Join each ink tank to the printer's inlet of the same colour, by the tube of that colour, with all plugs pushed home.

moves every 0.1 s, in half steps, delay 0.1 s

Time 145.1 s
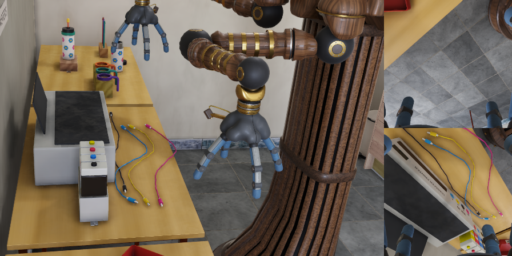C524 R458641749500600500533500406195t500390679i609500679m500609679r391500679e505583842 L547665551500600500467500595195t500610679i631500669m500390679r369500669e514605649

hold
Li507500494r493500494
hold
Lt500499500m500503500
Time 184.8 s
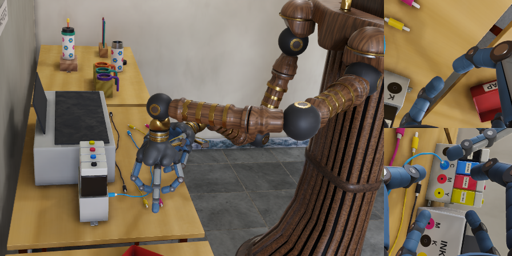C524 R490708651447527420431431522094t500444679i557500679m500557679r443500679e597735770 L490713595504599488599497511025t500523663i646500657m500478663r356500660e587633577

R545488556498462499500 L483524556493464501500e458514539
R542488550500466500500 L483524556495464502500e457516541
R533492541501474498500 L483526556495464502500e458520544
R522492527501482498500 L484526555495466502500
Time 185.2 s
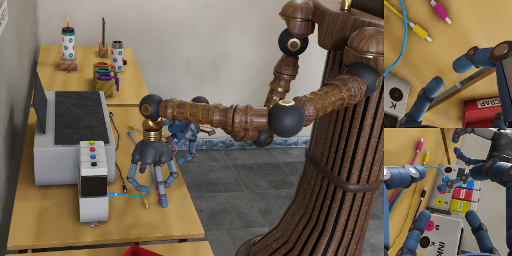C524 R499706662467527409427432505094t500444679i557500679m500557679r443500679e601736773 L485719607508599485592499539025t500523663i646500657m500478663r356500660e579636585

R511496514500490500500 L488530546496472500500
R504498506 L492536534496480500500
L495540520497488501500
L499542511500494500500
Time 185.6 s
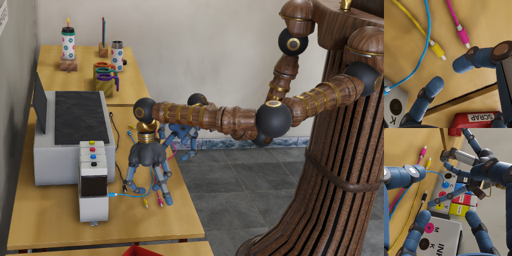C524 R501706663471527408427432502094t500444679i557500679m500557679r443500679e601736773 L483728614511598484584500554025t500523663i646500657m500478663r356500660e573641592

L503536504
L505526503e496512507
L515514501
L526502502
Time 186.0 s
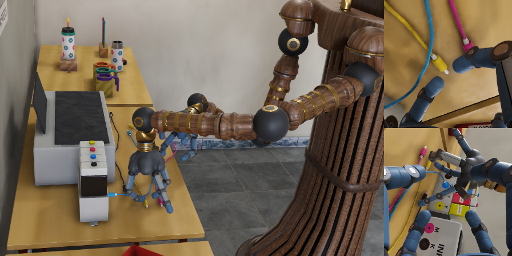C524 R501706663471528408427432502094t500444679i557500679m500557679r443500679e601736773 L484734615511598484584500555025t500523663i646500657m500478663r356500660e574644592

L536500505
L538498504
L532496503500500500500
L521492502
